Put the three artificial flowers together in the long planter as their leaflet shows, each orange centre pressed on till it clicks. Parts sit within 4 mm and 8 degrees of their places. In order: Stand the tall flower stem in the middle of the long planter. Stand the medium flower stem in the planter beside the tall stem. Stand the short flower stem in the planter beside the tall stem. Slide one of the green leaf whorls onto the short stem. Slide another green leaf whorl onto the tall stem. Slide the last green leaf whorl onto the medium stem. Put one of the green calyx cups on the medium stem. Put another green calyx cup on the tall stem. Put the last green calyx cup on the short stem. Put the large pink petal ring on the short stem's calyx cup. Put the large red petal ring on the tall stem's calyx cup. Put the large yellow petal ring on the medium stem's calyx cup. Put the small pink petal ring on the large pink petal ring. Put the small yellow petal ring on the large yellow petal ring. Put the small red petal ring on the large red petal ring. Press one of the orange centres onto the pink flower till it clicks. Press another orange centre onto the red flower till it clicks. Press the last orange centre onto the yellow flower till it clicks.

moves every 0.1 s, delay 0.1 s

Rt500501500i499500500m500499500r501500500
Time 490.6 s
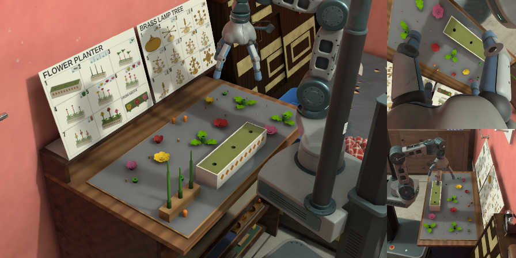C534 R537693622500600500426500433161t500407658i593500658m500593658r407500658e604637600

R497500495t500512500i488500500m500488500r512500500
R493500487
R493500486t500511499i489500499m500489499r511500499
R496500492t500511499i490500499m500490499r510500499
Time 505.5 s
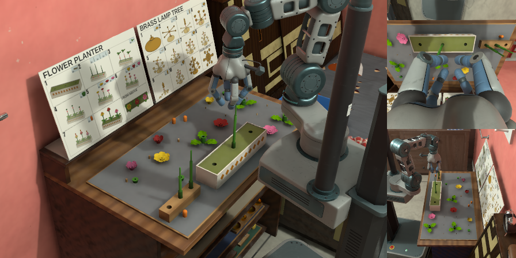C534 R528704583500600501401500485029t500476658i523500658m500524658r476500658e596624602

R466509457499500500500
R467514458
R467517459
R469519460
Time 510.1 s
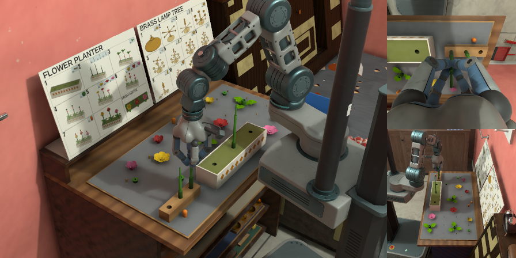C534 R500734549500600500401500484004t500489657i510500657m500513658r487500657e552630580

R507466508
R513470516
R521474525
R526476531
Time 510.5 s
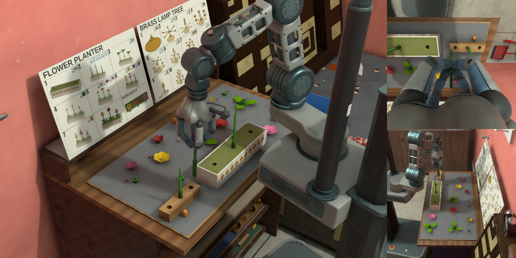C534 R504720554499600500401499484004t500489657i510500657m500513658r487500657e561626585

R528481533
R528487532
R522494526
R516499519
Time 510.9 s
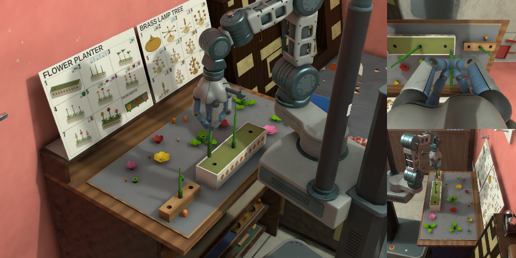C534 R516713567499600500401499484004t500489657i510500657m500513658r487500657e577624595

R508501510
hold
hold
hold
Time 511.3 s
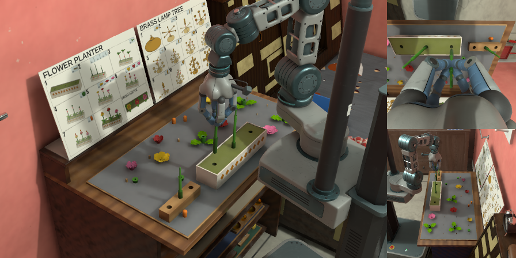C534 R519713571500600500401500484004t500489657i510500657m500513658r487500657e582624598

R500509500
R500518500501500499500
R500521500
R500518499
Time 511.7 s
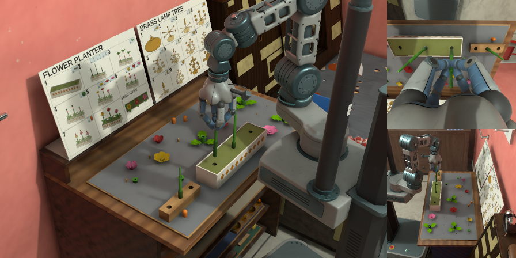C534 R519719571501600501401501484004t500489657i510500657m500513658r487500657e579624596

R501513500
R501509500
R500506500
R500505500
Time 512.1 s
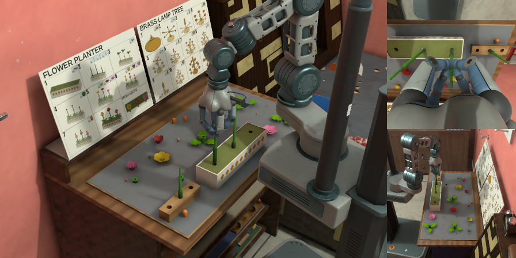C534 R519723571501600501401501484004t500489657i510500657m500513658r487500657e577624595

R500505500
R500505500
R500503500
hold
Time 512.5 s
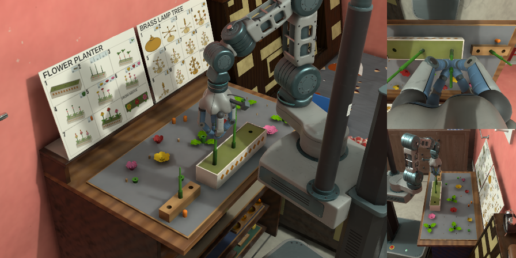C534 R519725571501600501401501484004t500489657i510500657m500513658r487500657e576624595

hold
R500505500
R500510500
R500514500
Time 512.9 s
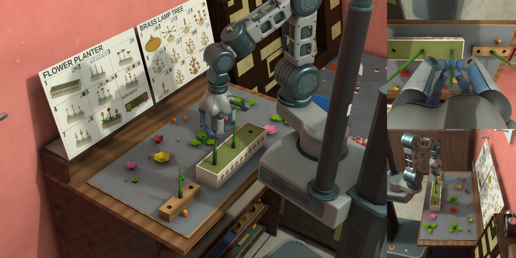C534 R519727571501600501401501484004t500489657i510500657m500513658r487500657e576624595

R500515500
R500515500
R500512500m499492496
R501507500
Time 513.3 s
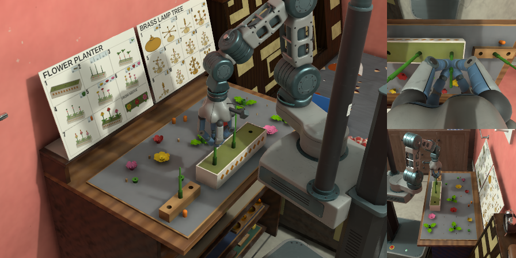C534 R519734571501600501401501484004t500489657i510500657m500513658r487500657e571625593

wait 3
Rt500503498i497500498m499496498r504500498
Rt500499500i501500500m500499500r501500500
Rt500498500i502500500m500502500r498500500
Rt500496500i504500500m500504500r496500500
Rt500489500i511500500m500510500r489500500
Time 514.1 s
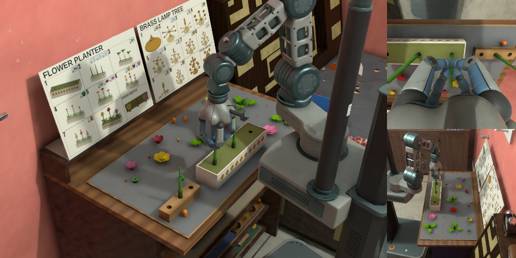C534 R519734571501600501401501484007t500488658i512500657m500514658r486500658e571625593

Rt500490500i510500500m500509500
Ri507500500m500505500r495500500
Rt500498500
hold
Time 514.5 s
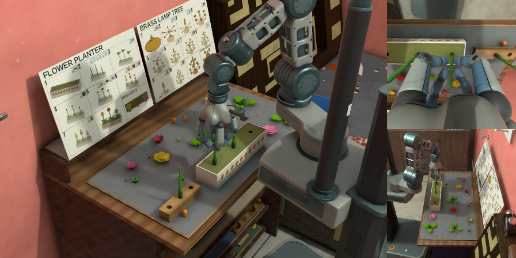C534 R519734571501600501401501484026t500478658i522500657m500522658r476500658e571625593

Rr501500500
hold
hold
R500491500t500499500i501500500m500501500r499500500
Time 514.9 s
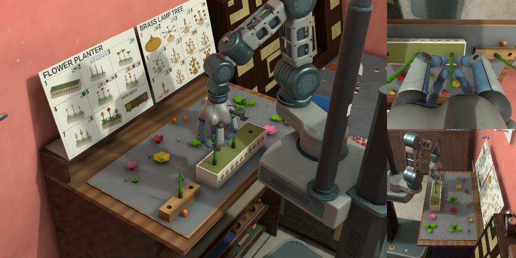C534 R519734571501600501401501484026t500477658i522500657m500522658r477500658e571625593

R500480500
R500467500
R499459500i501500500
R498460498
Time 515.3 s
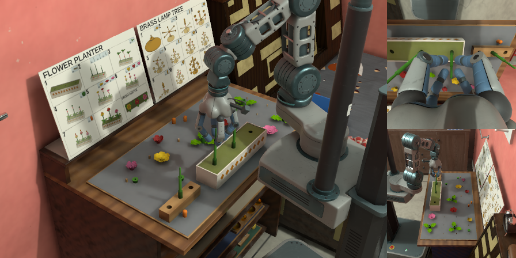C534 R519726571500600501401500484028t500476658i523500657m500523658r477500658e576624595

R496468495
R489481487
R481492477500500500500
R473501468
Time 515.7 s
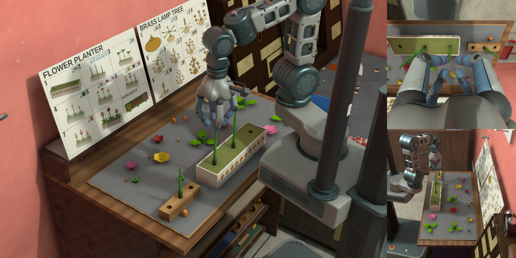C534 R517712568500600501401500484028t500476658i524500657m500523658r476500658e579624596

R469507463
R468513461
R468517461
R470520463
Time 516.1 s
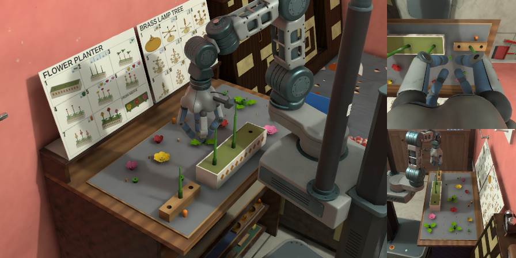C534 R505715553501600501401501484028t500476658i524500657m500523658r476500658e563625586

R473522467499500501500
R480521476e476512482
R488518486
R495510495
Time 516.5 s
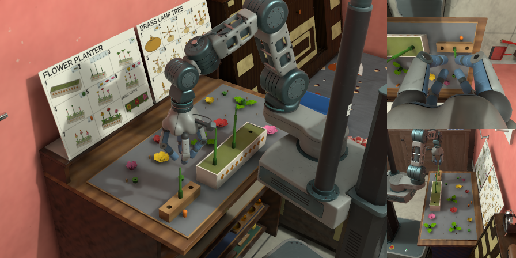C534 R493724539501600501401501484028t500476658i524500657m500523658r476500658e548630575

hold
R500500500
hold
R500501500
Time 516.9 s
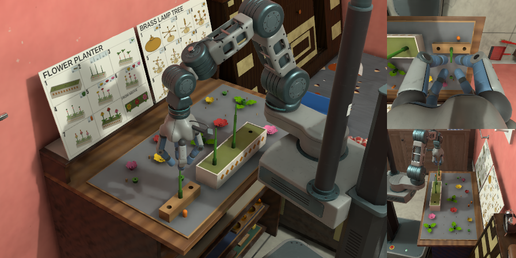C534 R492726538500600500401500484028t500476658i524500657m500523658r476500658e546631574

R500506501
R501513501
R501522501
R500528500
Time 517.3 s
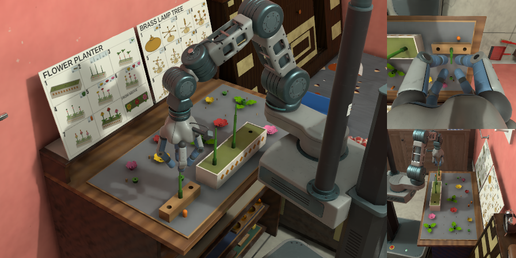C534 R492729538500600500401500484028t500476658i524500657m500523658r476500658e546631573

R500530500
R500529500
R500524500
R500517501
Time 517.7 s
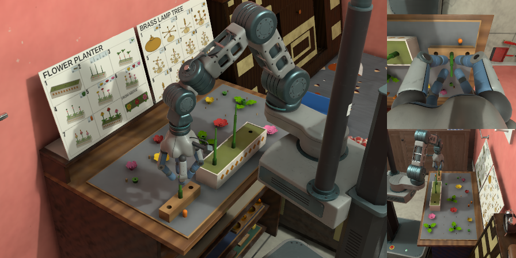C534 R492742538500600500401500484028t500476658i524500657m500523658r476500658e541635570

R501509501
hold
hold
hold
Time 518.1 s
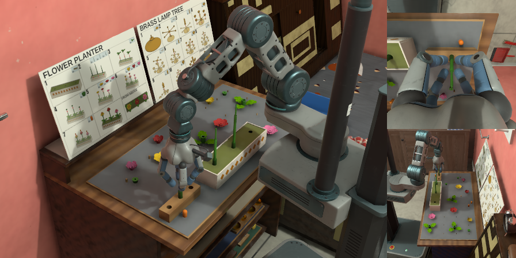C534 R492746538500600500401500484028t500476658i524500657m500523658r476500658e539636569

R500500500t500505500i495500500m500494500r505500500
hold
Rt500505500i495500500m500494500r505500500
Rt500505500i495500500m500494500r505500500
Rt500505500i495500500m500494500r505500500
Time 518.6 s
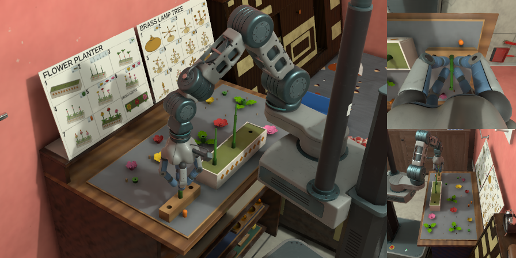C534 R492746538500600500401500484018t500481658i519500657m500518658r481500658e539636569

Rt500505500i495500500m500494499r505500500
Rt500505500i495500500m500494499r506500500
Rt500505500i495500500m500494500r506500500
Rt500500499i495500500m500499500r503500500
